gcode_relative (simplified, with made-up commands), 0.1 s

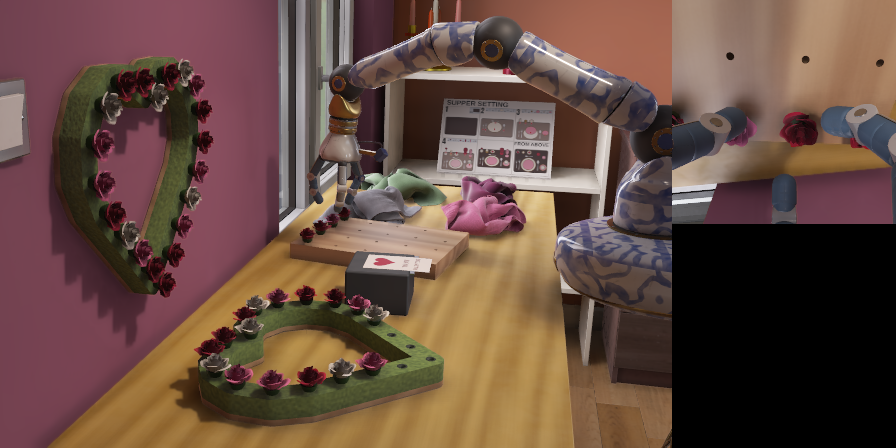R 683 -112 106, 9 -2 -100, 62 79 4, 55, tips 0 -36 146, 31 18 147, -31 18 147. Base. Camera 300 1563 529, 21 -94 -27, -97 -23 1

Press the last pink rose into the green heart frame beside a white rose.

G91 G1 X5.6 Y-14.2 Z-4.4 A0.3 B-0.3 C-1.1 S55.3
